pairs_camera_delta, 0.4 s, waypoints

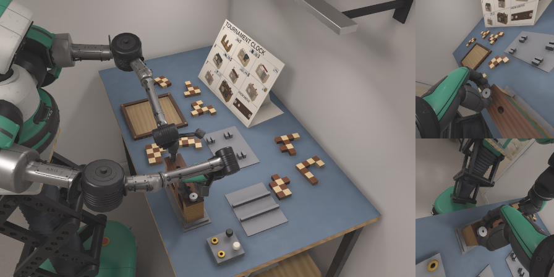R -46 176 1195, 0 71 70, -89 -32 33, 22, tips 15 26 124, 23 65 125, 6 62 125, -10 40 66, -21 39 59. L -118 52 1317, 0 71 70, 12 70 -71, 22, tips 15 -26 125, 24 -62 125, 6 -64 126, -10 -40 66, -21 -39 59. Base. Camera 1096, 0 -71 -70

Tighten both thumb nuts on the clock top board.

R: position x=+2 y=+0 z=+0 rotation rx=+0.0 ry=+9.3 rz=+9.1 grip=-3 thumb thumb_x=+0 thumb_y=+0 thumb_z=+0 index index_x=+0 index_y=-6 index_z=+0 middle middle_x=+0 middle_y=+0 middle_z=-1 ring ring_x=+0 ring_y=+0 ring_z=+0 little little_x=+0 little_y=+0 little_z=+0 | L: position x=-1 y=+1 z=+1 rotation rx=+0.0 ry=+9.0 rz=+9.5 grip=-18 thumb thumb_x=+0 thumb_y=-11 thumb_z=-3 index index_x=-1 index_y=+4 index_z=-2 middle middle_x=+0 middle_y=+4 middle_z=-2 ring ring_x=+0 ring_y=+0 ring_z=-3 little little_x=+0 little_y=+0 little_z=-3 | base forward=+0 left=+0 turn_left=+0.0
